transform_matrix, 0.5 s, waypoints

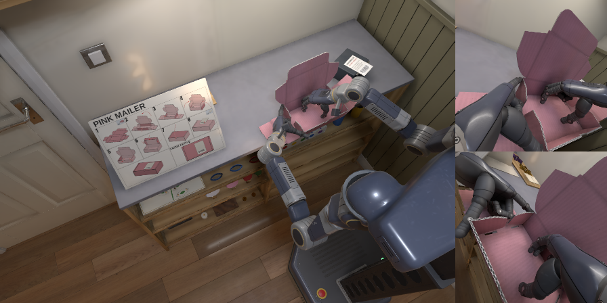R 541 -29 857, 1 0 -100, 84 54 1, 62, tips 13 9 124, 24 86 125, 6 87 125, -10 40 66, -21 39 60. L 521 66 871, -3 -90 -43, -100 1 7, 96, tips 15 28 115, 24 -141 100, 5 -40 64, -10 -38 59, -20 -37 55. Base. Camera -21 584 1961, 44 -17 -88, -43 -90 -4
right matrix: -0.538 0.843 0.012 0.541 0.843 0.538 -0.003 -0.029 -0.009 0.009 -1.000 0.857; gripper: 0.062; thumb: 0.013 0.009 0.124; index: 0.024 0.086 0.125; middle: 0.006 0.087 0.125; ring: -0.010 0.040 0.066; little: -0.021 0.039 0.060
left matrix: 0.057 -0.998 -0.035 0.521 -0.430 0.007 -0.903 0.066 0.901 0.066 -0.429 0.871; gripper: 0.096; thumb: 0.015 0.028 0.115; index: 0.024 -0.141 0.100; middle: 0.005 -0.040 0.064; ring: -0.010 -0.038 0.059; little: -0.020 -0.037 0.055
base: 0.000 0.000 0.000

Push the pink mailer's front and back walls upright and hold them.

right matrix: -0.539 0.842 -0.009 0.539 0.842 0.539 -0.001 -0.027 0.004 -0.008 -1.000 0.845; gripper: 0.061; thumb: 0.023 0.012 0.125; middle: 0.006 0.092 0.127; little: -0.021 0.039 0.058
left matrix: 0.071 -0.997 -0.017 0.524 -0.427 -0.015 -0.904 0.066 0.902 0.071 -0.427 0.869; gripper: 0.087; thumb: 0.018 0.022 0.119; index: 0.025 -0.137 0.104; ring: -0.009 -0.036 0.059; little: -0.021 -0.039 0.054
base: 0.000 0.000 0.001
